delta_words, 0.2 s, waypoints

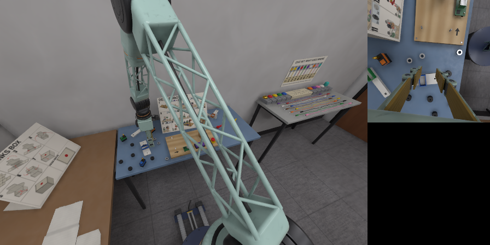R -237 740 631, 2 100 0, 26 -1 -96, 51. Base. Camera 826, 0 66 75, 100 0 0

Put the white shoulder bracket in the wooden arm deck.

R left 60 down 25 away 3 ccw 12 tipleft 1 B500500500
